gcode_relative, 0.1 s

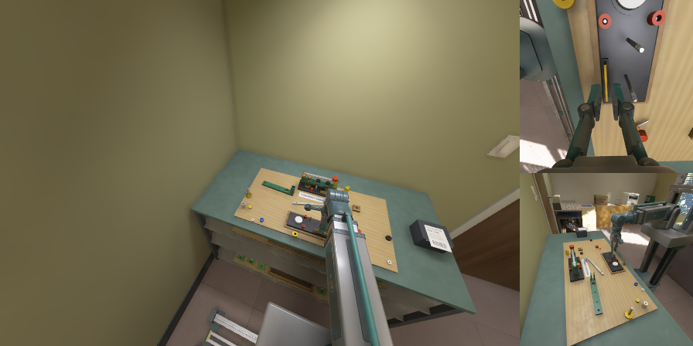R 535 80 83, 1 0 -100, 100 0 1, 14. Base. Camera 32 201 844, 68 27 -69, 37 -93 0

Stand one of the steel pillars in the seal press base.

G91 G1 X0.2 Y7.8 Z10.3 A0.0 B0.0 C0.0 S38.0
